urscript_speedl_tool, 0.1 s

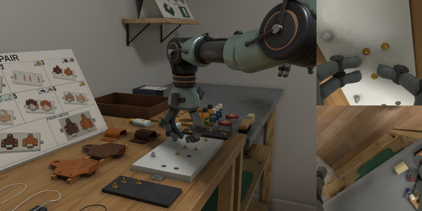R 503 147 1191, 0 100 0, -87 0 -49, 126, tips 0 -75 146, 12 74 147, -12 74 147. L 65 286 831, 0 100 0, 71 0 -71, 20, tips 0 19 129, 12 -18 131, -12 -18 130. Base. Camera 326, 0 22 97, 100 0 0

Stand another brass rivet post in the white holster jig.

speedl(in_tool([0.000, 0.000, 0.000, 0.00, 0.00, 0.00]), a=5) # right
rq_move(0) # right
set_thumb([0.000, 0.000, 0.000]) # right
set_index([0.000, 0.000, 0.000]) # right
set_middle([0.000, 0.000, 0.000]) # right
speedl(in_tool([-0.045, 0.013, -0.003, 0.00, 0.00, -0.26]), a=5) # left
rq_move(219) # left
set_thumb([0.000, -0.019, 0.000]) # left
set_index([0.000, 0.014, -0.001]) # left
set_middle([0.000, 0.017, 0.000]) # left
set_base([0.000, 0.000, 0.00])
